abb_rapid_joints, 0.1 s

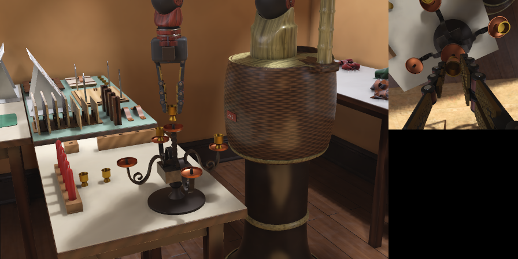R joints -23 10 36 97 0 37 -40, 505 201 1053, 0 0 -100, -89 46 0, 25. Torso joints 365. Base. Camera 958 1289 1378, -41 -86 -32, -90 44 -3
MoveAbsJ [-22.9,10.0,36.5,96.8,-0.2,36.5,-39.6], vmax, fine, tool0;
g_MoveTo 25.5;
Set_torso [364.9];
Set_base [0.0,0.0,0.0];

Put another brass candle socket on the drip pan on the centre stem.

MoveAbsJ [-22.7,10.8,37.3,96.8,-0.2,34.8,-39.7], vmax, fine, tool0;
g_MoveTo 0.7;
Set_base [-0.1,0.0,0.0];
